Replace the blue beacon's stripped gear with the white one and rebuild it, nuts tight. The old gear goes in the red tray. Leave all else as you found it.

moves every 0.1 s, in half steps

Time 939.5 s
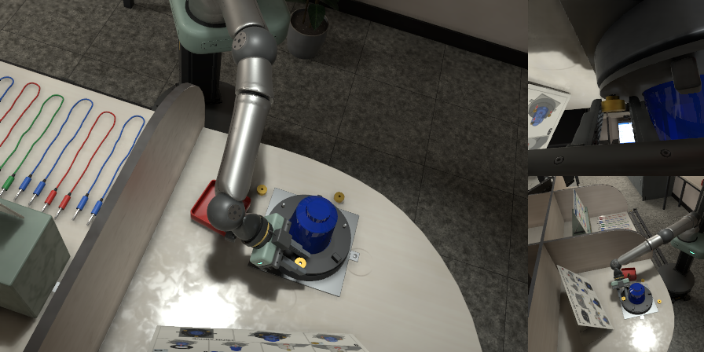C559 R560782365579557479526500597030e524721462

R460498515
R465498503
R488498486
R520502481
R539502487
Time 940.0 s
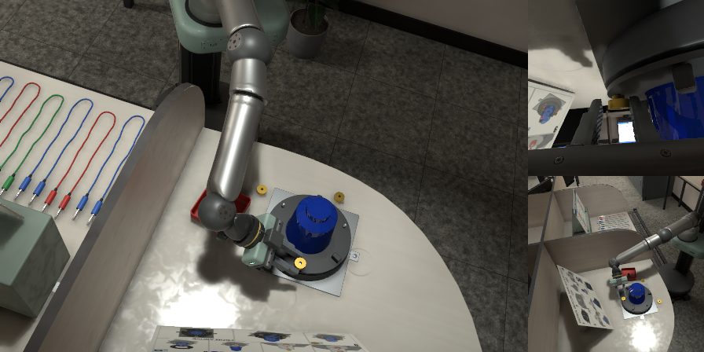C559 R558781364580557480524499597030e521723461

R537504495
R512502511
R483500519
R461500516
R466500502
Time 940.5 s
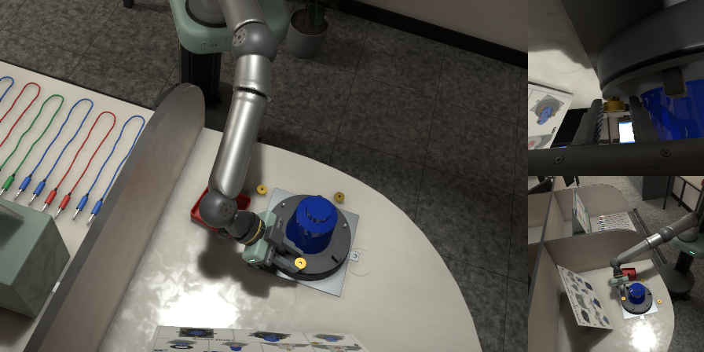C559 R555782366579557479526500597029e523719463

R487498488
R520500481
R540500485
R535504497
R512502511e529484510
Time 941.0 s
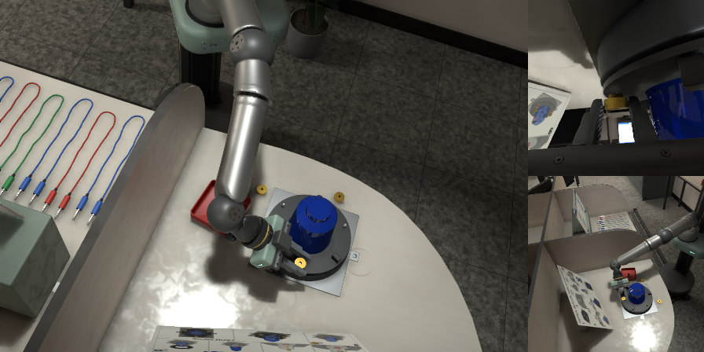C559 R561782364579557480525500597029e522723462

R481500518
R461500516
R465500503
R488500486
R520502481
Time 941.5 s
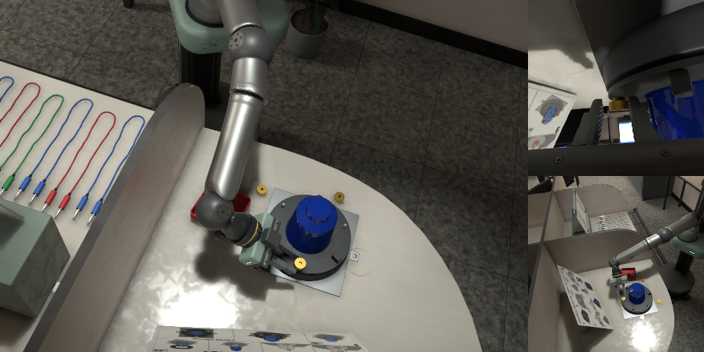C559 R555782364579557480525500597030e522721462

R540500485
R537504495
R511504512
R480500519
R461498516
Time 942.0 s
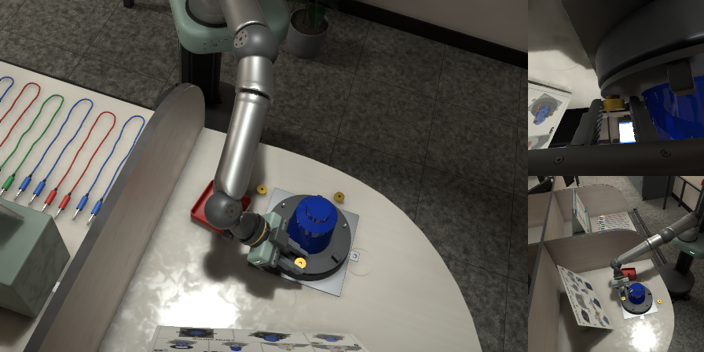C559 R558782365579557479526500597030e524720462

R465500503
R488498486
R520500481
R539500487
R537504495
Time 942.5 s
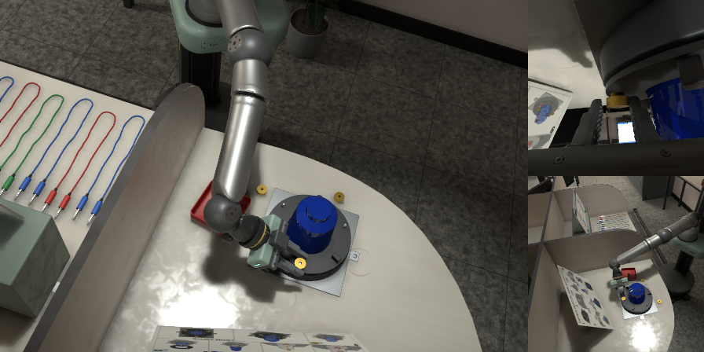C559 R560782363580557480525499597030e521723461

R513504512e529484510
R481502518
R461500516
R465500503
R487498488
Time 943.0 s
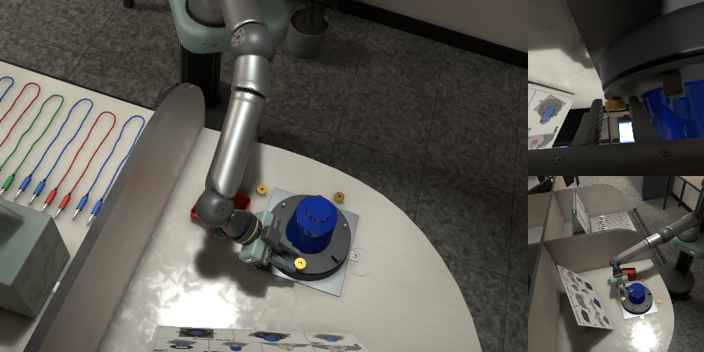C559 R555782365579557479526500597029e523720462

R520500481
R540502485
R535504497
R512504511
R483500519
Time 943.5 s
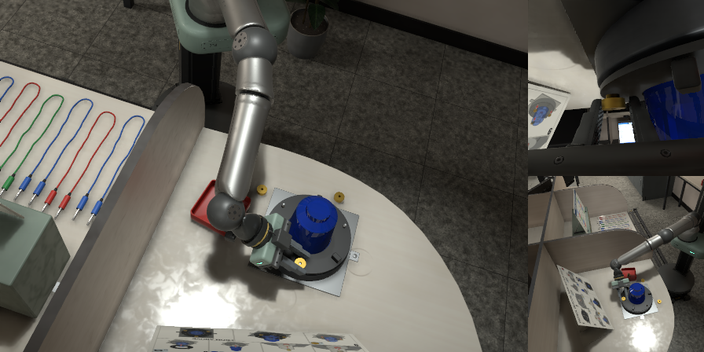C559 R560782365579557479526500597030e524722462

R461498516
R467498510
R486498498
hold
hold
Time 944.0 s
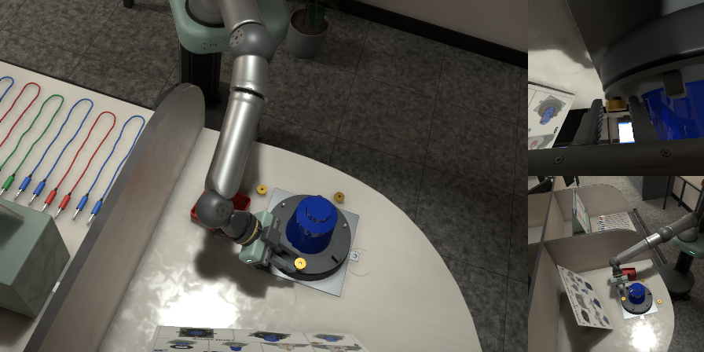C559 R555782365579557479525500597029e522720462

hold
hold
R498500493
R501500487
R521502486
R543500488
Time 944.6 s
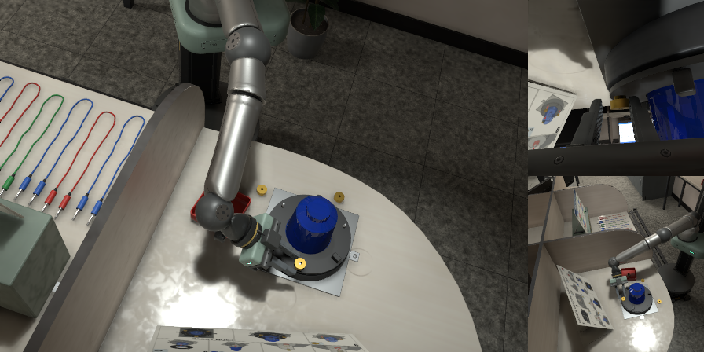C559 R556782364580557480525499597031e520722461

R540504498e526508504
R513504512e530482511
R481500518e513470509
R461498516e497476503
R466498502e486502495
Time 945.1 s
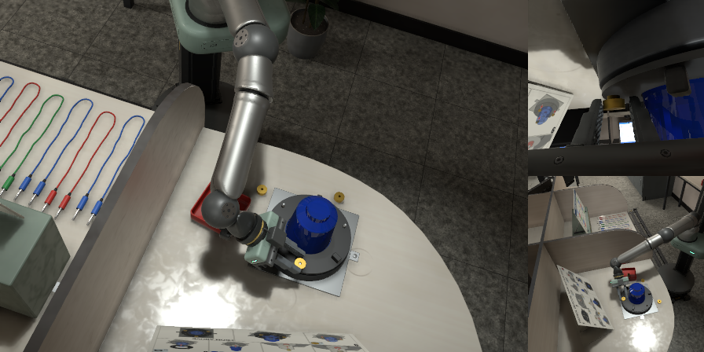C559 R556782365579557479526500597029e524719463

R487500488
R519502482
R542500487
R538504497
R519510509
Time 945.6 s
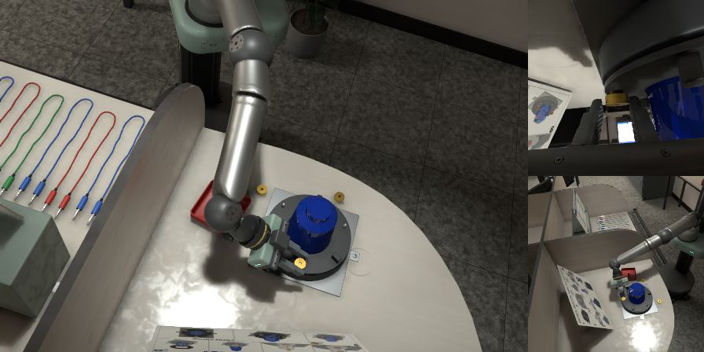C559 R560782363580557480525499597029e523723462

R484500518
R458498516
R462500503
R477498490
R513498482
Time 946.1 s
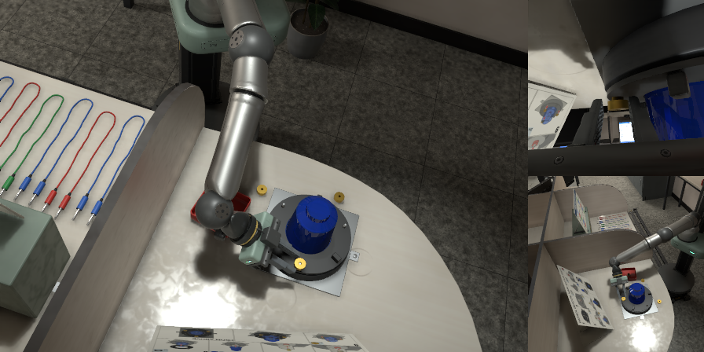C559 R554782364579557479526500597029e521721462

R543502488
R547500499
R543502509
R515506513
R465504514
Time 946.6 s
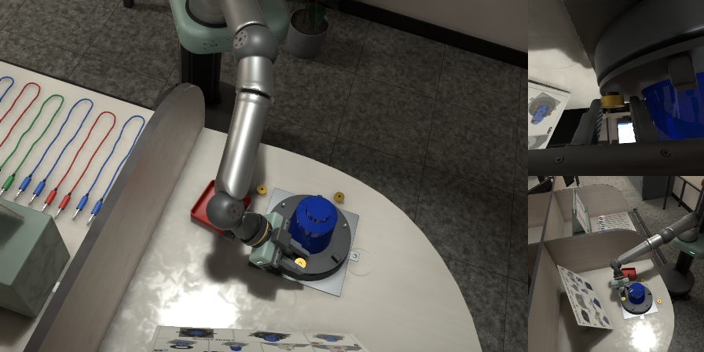C559 R559782365579557479525500597031e524720463

R467502510e496494499
R482500499500498500500e493510496
R498498496500492500500
R508500494500484500500
R513500495500480500500
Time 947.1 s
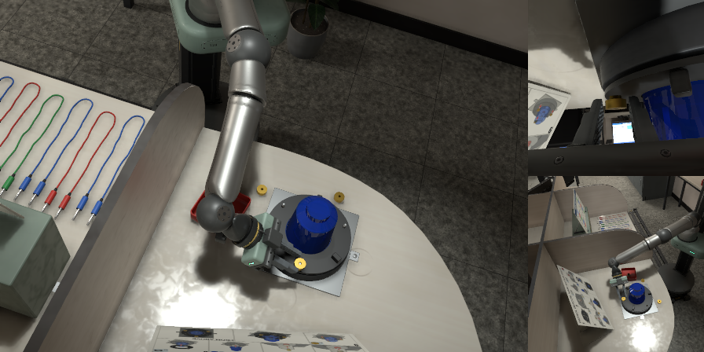C559 R556782365580557484519500598029e519725461

R513500498501482499500
R508500500500488500500
hold
hold
hold
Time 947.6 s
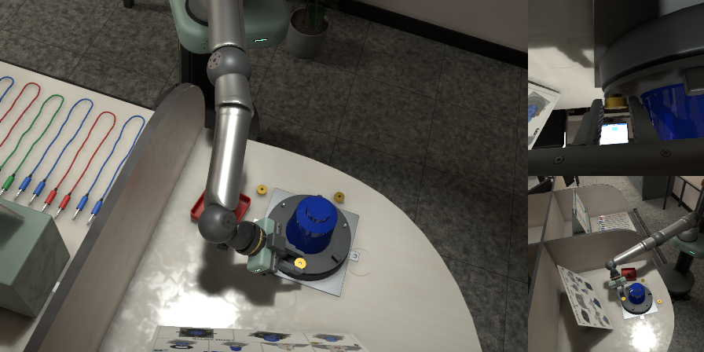C559 R558782364581558492509500600029e511735459

R500500500500500500471
R500500500
hold
hold
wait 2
R499500499500502500500
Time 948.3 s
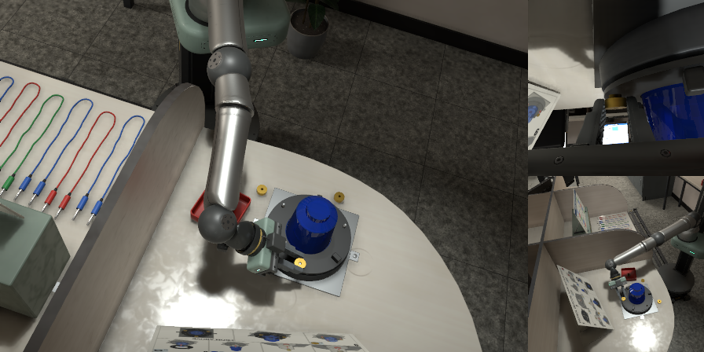C559 R558782364581558492510500600024e511735459

R500500497499512499500
R500500497499524499500
R501500499500530500500
R501500499500530500500
R501500499500532500500
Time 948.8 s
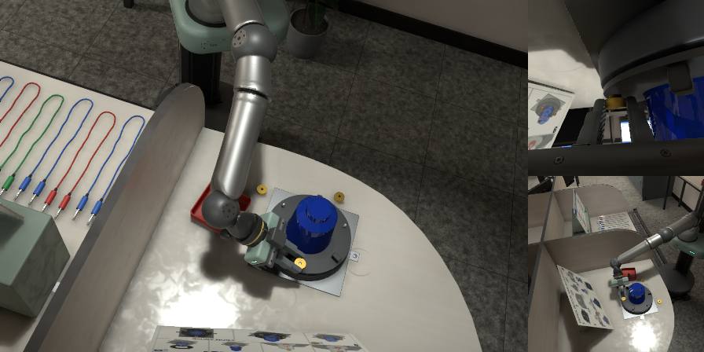C559 R558782364579557476530500596023e525719463

R501500499501532501500e550454529
R500500500501524501500
hold
hold
R500500500500502500510
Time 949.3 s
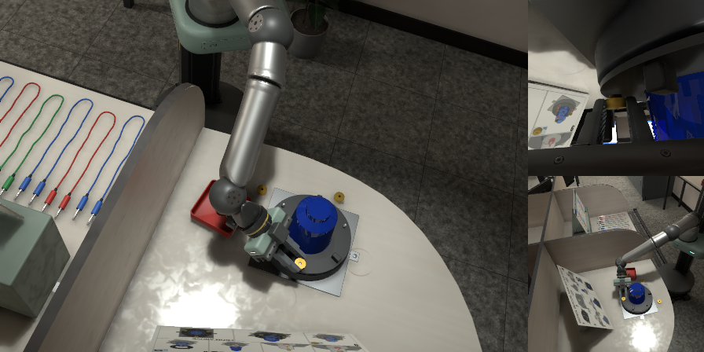C559 R558782364574557464544500590023e531712467

R500500500500502500505
hold
R500500500500490500500
R500500500500476500500
R499502499500470500500
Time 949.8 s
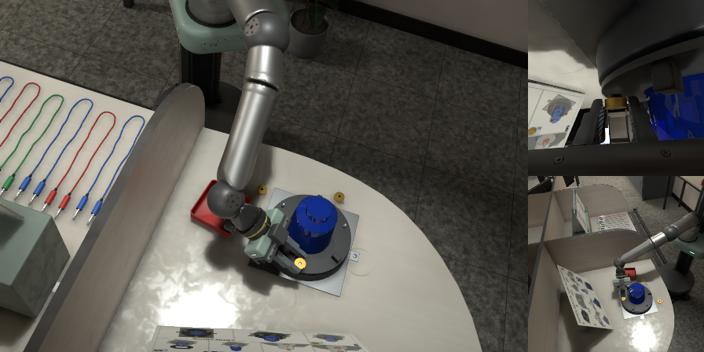C559 R558782364576557470536500593028e528715465

R500500500500468500500
R500500500501470499500
R500500500501472499500
R499500501500480500500
R499500501
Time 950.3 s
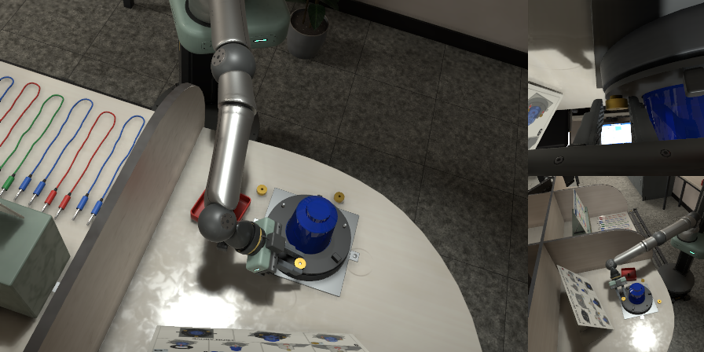C559 R557782364581558491511500599028e512733459

R501498501499498499500
hold
R501500499500500500472
hold
hold
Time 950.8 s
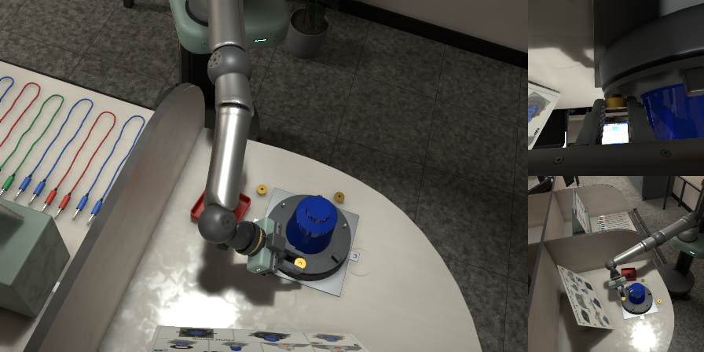C559 R558782364582557492510500600025e511734459

hold
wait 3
R500500497500508500500
R500500497500520500500
R500500497500528500500
R500500497500532500500
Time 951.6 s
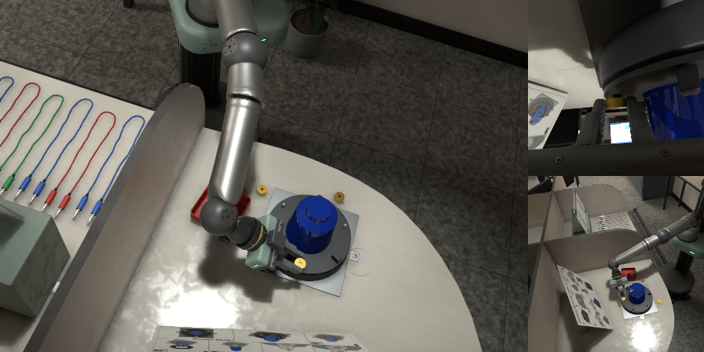C559 R558782364580557482522500598024e520723461

R499500499500532500500e555442526
R501500499499532501500
R501500499499526501500
R500500500500514500500
hold
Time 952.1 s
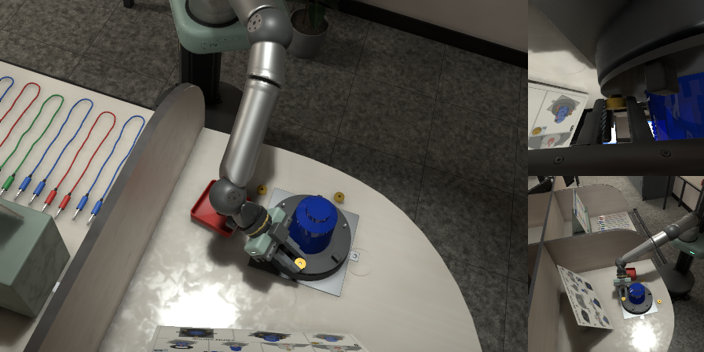C559 R558782364574557464544501590023e531712467

R500500500500500500500
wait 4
R500500500500500500511
hold
hold
hold
R500498500
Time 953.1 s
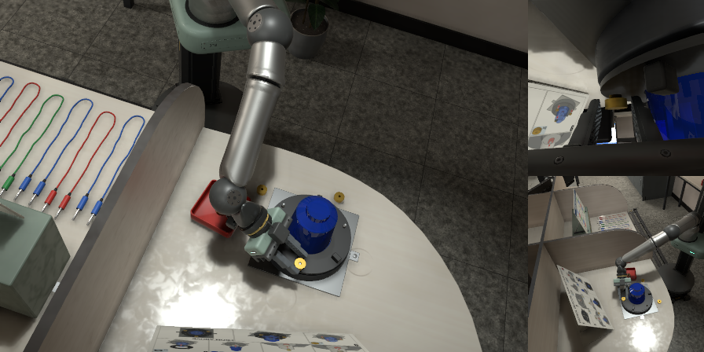C559 R558782364574557464544501590034e531712467

R490478502503504506500
R479452505508510512500
R455444516511514518500
R426458528514516523500
R413476542515514522500e516450530
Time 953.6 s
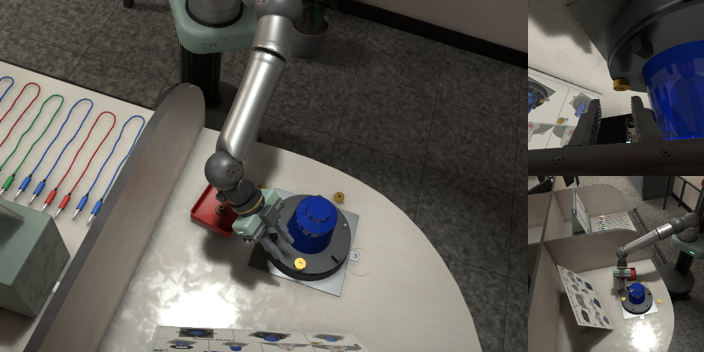C559 R545771369560571462553500584034e534700472

R412494558512514519500e518456530
R427510571511512518500e521456533
R442520585511510515500e526458537
R465530592511508512500e532462542
R485536597509508511500e536464546
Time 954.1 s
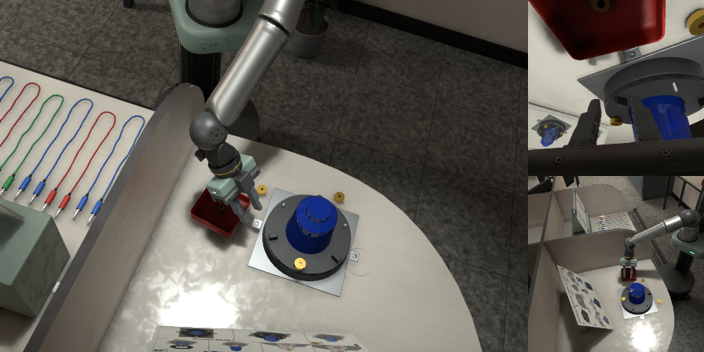C559 R529776391545581464562500578034e540688482

R506538597509508511500e541468550
R522538595508506510500e543474550
R534538588507504507500e542482549
R539538576506504505500
R528526547504502504500
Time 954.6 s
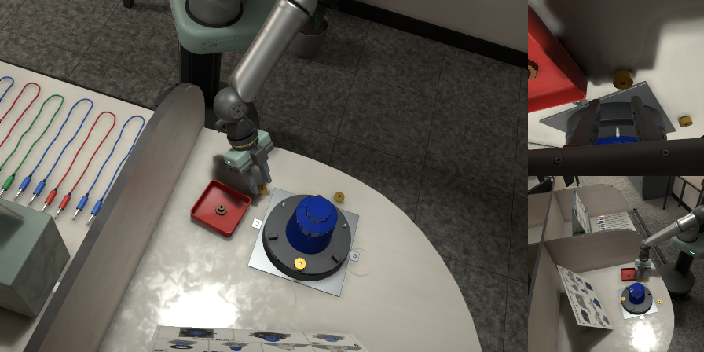C559 R537785415538586466566500575034e551681496

R511510518
hold
hold
R500520500
R500538500
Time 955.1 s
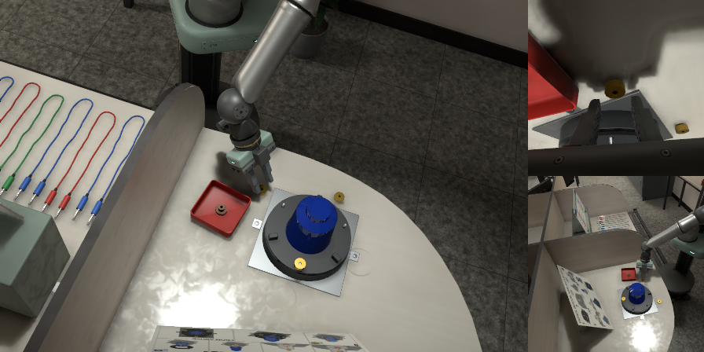C559 R537789416538587467566500575034e552681496

R500536500
R500524500
R500512500
hold
hold
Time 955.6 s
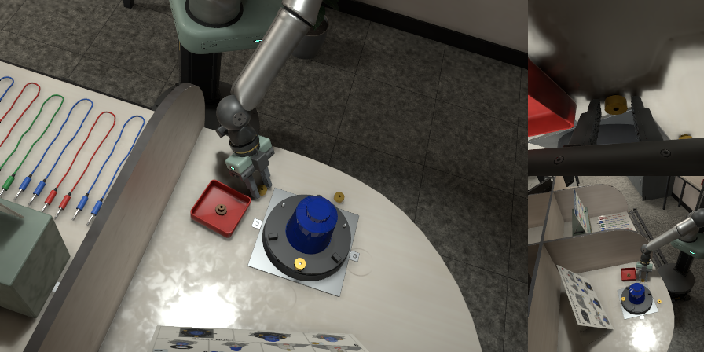C559 R537793416538587467566500575034e553685493

R500500500499500501466
hold
R500500500500500500500
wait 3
R500494500
R503472497500504500500e502486513
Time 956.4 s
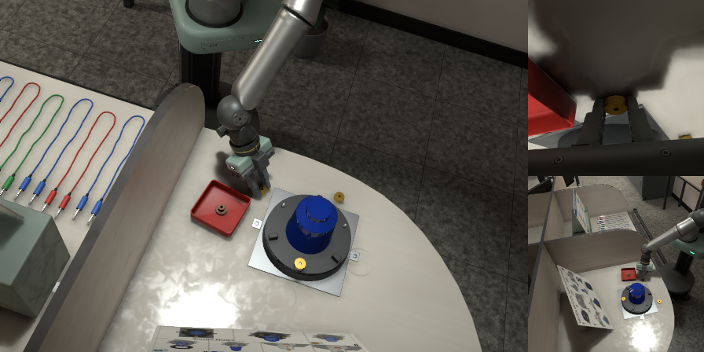C559 R537793416537587467566500575024e553684494

R507446493500508500500e503472527
R516428479500512500500e503468532
R529424462500518500500e506476532
R544444445500522500500e517498520
R548472438500522500500e524522503
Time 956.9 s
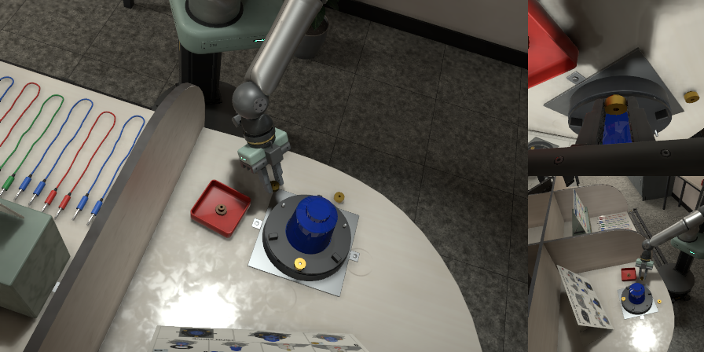C559 R544776407532587462576500565024e555679501

R536502454500520500500
R519520476499516499500
R507518490499510499500
hold
hold
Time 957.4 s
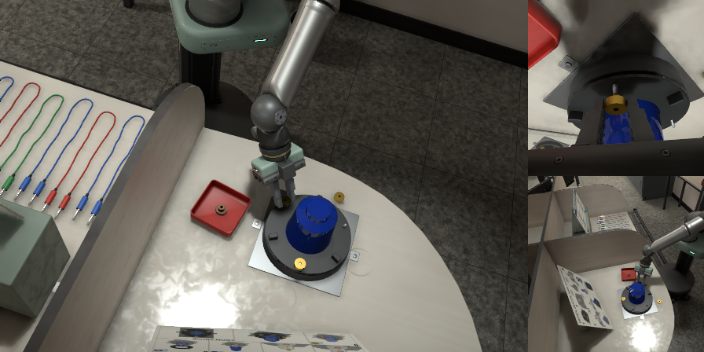C559 R549778400528587458584500555024e559684500

hold
R500510500
R500520500
R500522500
R500514500500502500500
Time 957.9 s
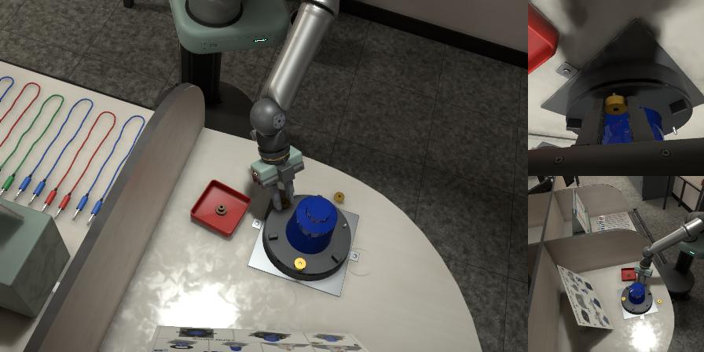C559 R549782401528587458584500555024e559685499

R500506500499514501500
R500502500499528501500
R500502500500536500500e528512523
R500502500500534500500
R500502500500520500500
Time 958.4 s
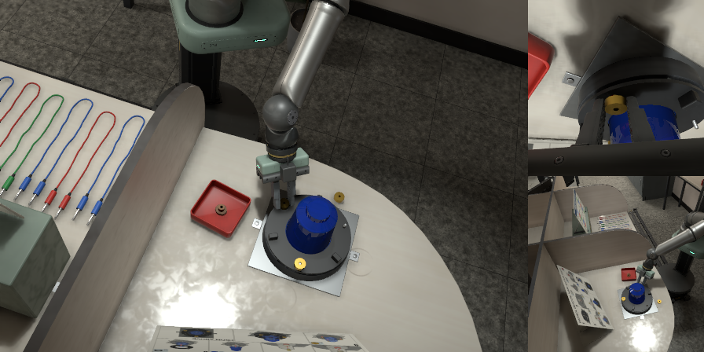C559 R549782400515586452595500531024e564687503

hold
hold
R500502500500500500510
R500502500500500500504
hold
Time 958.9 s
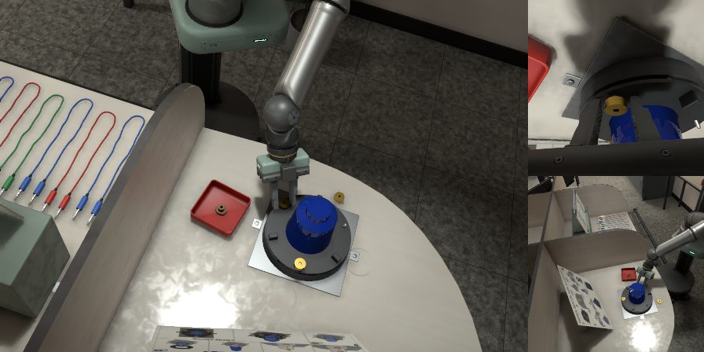C559 R549782400515586452595500530028e565688504

hold
R500500500500498500500
R501500499500484500500
R501500499500470500500
R500502500500466500500
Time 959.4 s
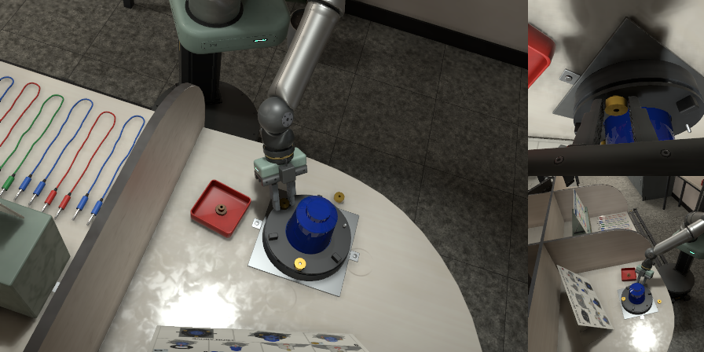C559 R549783400522586455590501545028e562687501

R499502504500466500500e481496480
R488500508501480499500
R481500509501494499500
R497500489
R517500467
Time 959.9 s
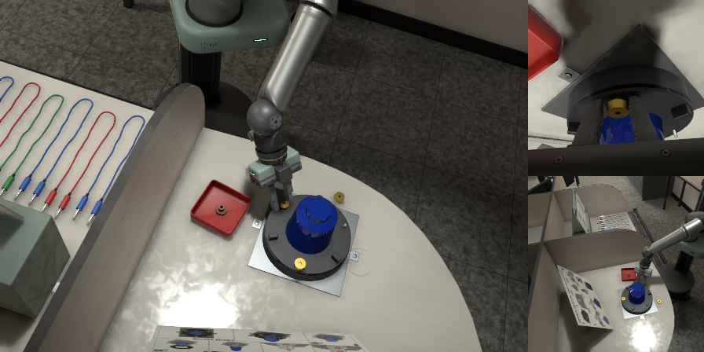C559 R549783400529587459583499556029e558686498

R522500476
R514498502499502501500
R498500526
R482500538e501482520
R480500525e499490510
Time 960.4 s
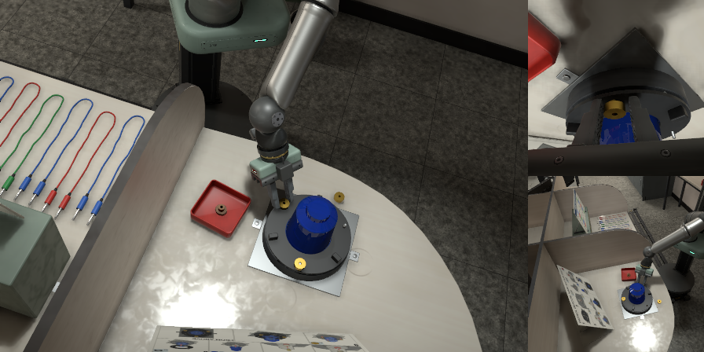C559 R548783403527586458583500555029e559685500

R483500498e495502493
R500500473
R518500462
R523500475
R517500499
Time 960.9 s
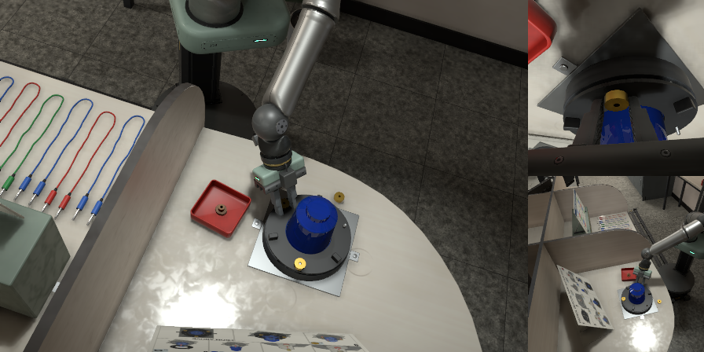C559 R551783398528587459583500556028e559688497

R500500527
R481500539
R479500527e498488509
R484500499
R500500473
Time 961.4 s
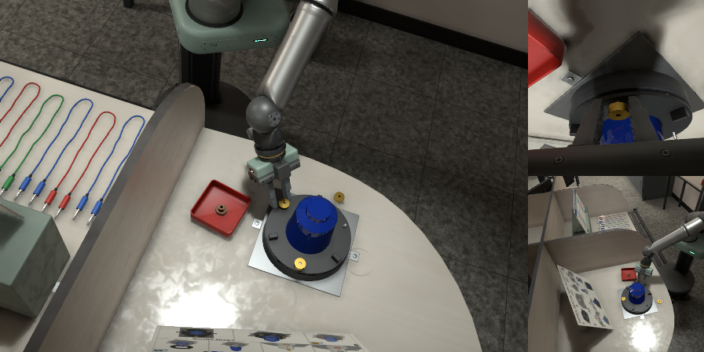C559 R547783402528587459583500556029e559685499

R519500461
R523500475
R517500502
R500500527
R482500538e501480520
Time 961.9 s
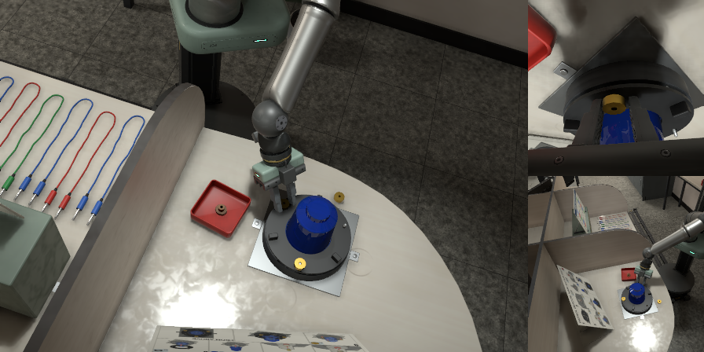C559 R549783401527586458583501555029e559686499

R477500525
R483500501
R500500473
R519500461
R523500475
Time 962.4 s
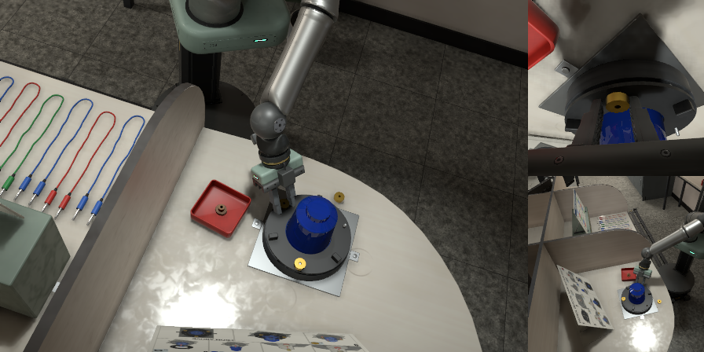C559 R550783398528587459583500556029e558687497

R517500502
R498500526e508490518
R482500538
R478500524
R484500499
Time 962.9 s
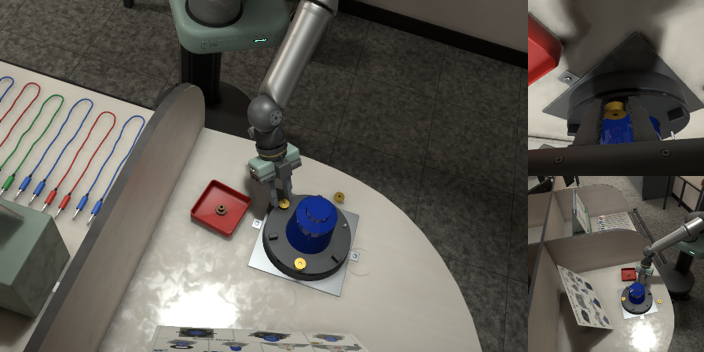C559 R547783403528586458583500555028e559685500

R500500473
R518500462
R523500475
R516500501
R498500526e508490518
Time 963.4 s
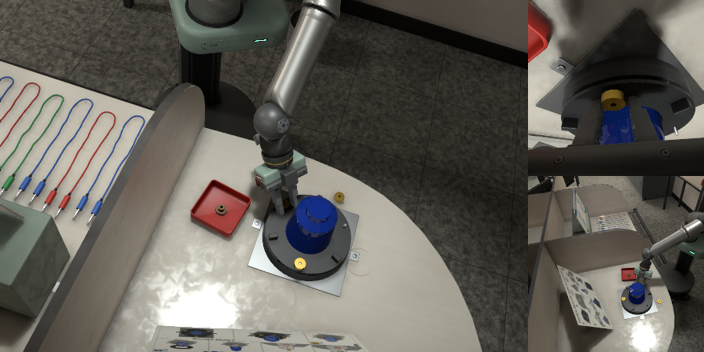C559 R551783399527587458583500555029e559687498

R482500538
R479500527
R482500499
R500500473
R519500461
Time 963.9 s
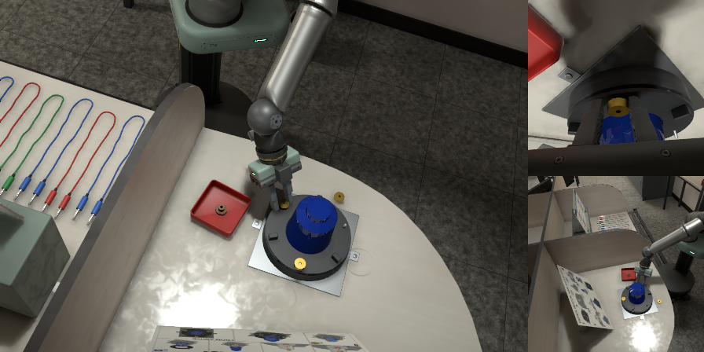C559 R549783400528587459583500556029e558686498

R523500475
R516500501
R500500527e508490518
R482500538e504482520
R479500527
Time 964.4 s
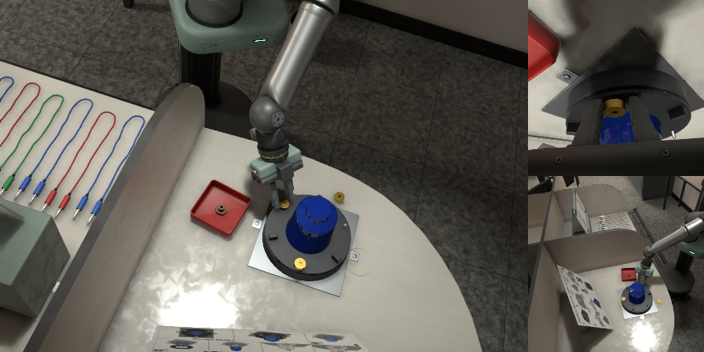C559 R548783403527586458583500555029e559685500

R483500498
R500500473
R519500461
R523500475
R517500502
